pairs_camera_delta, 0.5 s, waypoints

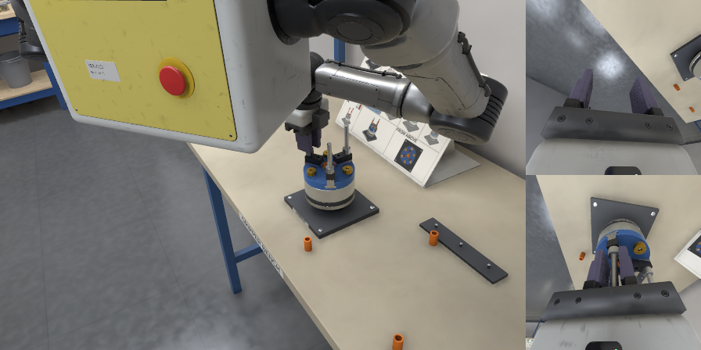R 107 -73 992, 12 81 58, 71 -47 53, 19. L -150 -166 1078, 11 81 58, 88 19 -44, 60. Base. Camera 698, -11 -81 -58

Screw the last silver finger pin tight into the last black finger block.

R: position x=+0 y=+0 z=+0 rotation rx=-7.2 ry=-51.6 rz=-36.8 | L: position x=+0 y=+0 z=+0 | base forward=+0 left=+0 turn_left=+0.0
